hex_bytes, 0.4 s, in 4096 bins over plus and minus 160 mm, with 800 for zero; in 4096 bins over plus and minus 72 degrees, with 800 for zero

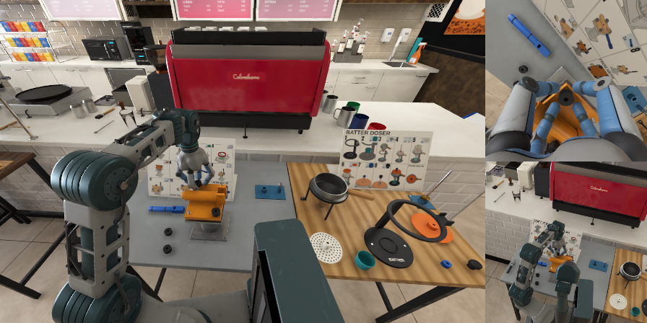R -178 526 516, 0 100 0, 100 0 -2, 40, tips 0 -29 157, 29 0 157, 0 30 158, -30 0 158. Base. Head -98 39. Camera 724, 0 64 77, 100 0 0

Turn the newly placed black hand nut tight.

8068068007FC803307BFA800800800800800800800800800800800800800800800800800
